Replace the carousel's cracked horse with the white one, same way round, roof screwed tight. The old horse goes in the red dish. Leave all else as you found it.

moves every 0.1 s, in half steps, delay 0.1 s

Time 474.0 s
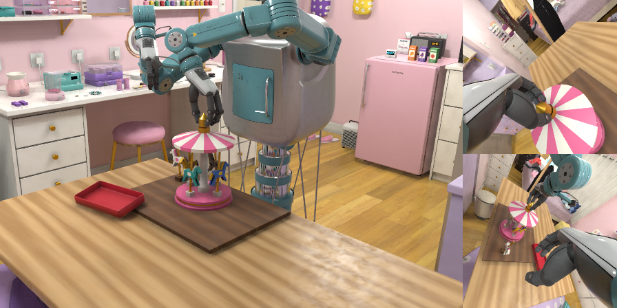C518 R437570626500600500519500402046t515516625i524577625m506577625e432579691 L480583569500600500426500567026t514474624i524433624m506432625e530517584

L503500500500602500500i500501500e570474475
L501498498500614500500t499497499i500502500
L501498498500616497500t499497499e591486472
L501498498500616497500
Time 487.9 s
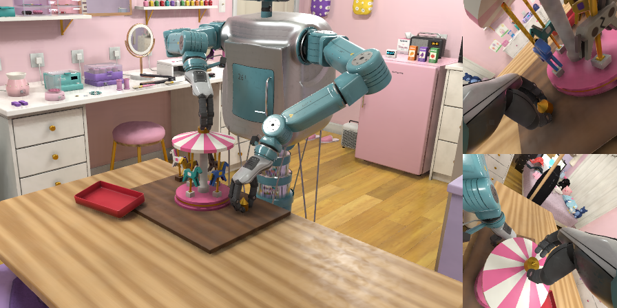C518 R480586569500600500520500402038t516522624i524574625m506575625e454543661 L508637552500600500572500569023t515474624i524434625m506439625e587548570

Rt500503500i500495500m500495500 L500448500t500506500i500494500m500489500
R500502500t500497500i500496500m500495500 L500432500m500492500
Ri500496500 L500420500t500501500m500495500
Ri500495500m500495500 L500426500t500498500i499500500m500499500e521468507
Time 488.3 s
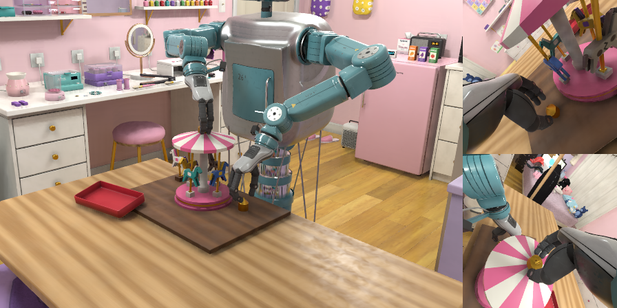C518 R480588569500600500520500402033t515522624i524570625m506571625e454543661 L508628552500600500572500569037t515480624i525428625m506429625e591545571

Rm500495500 L500446500
Ri500496500m500495500 L500468500
Ri500495500m500495500 L500484500
Rm500495500
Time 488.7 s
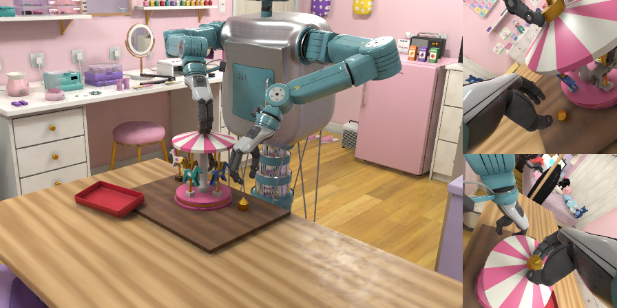C518 R480588569500600500520500402030t515520624i524565625m506565625e454543661 L509616553500600500572500569035t515478624i524428625m506428625e594540572

Ri500495500m500495500
Ri500499500m500498500
Rt501508499i499496498m500497498 L500500500
Rt501517497i499493497m500493496
